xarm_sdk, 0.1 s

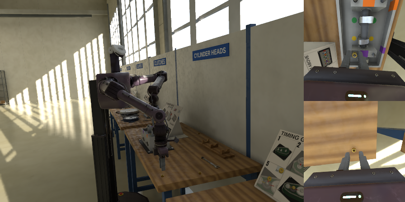R 499 -490 57, 1 0 -100, 46 -89 1, 25. L 327 80 150, 0 0 -100, -90 -43 0, 20. Base. Camera 757 -1594 579, -26 96 -13, 97 25 -6
right.set_servo_cartesian([499.3, -490.0, 57.3, 179.7, -0.2, 27.3])
right.set_gripper_position(197)
left.set_servo_cartesian([327.2, 80.2, 150.4, -179.8, 0.2, -64.4])
left.set_gripper_position(155)
base.move(0.0, 0.0, 0.0)

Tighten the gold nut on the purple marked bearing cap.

right.set_servo_cartesian([499.2, -489.9, 57.2, 179.7, -0.2, 27.3])
left.set_servo_cartesian([327.3, 79.9, 150.5, -179.7, 0.0, -44.1])
left.set_gripper_position(1)
base.move(0.0, -0.1, 0.0)
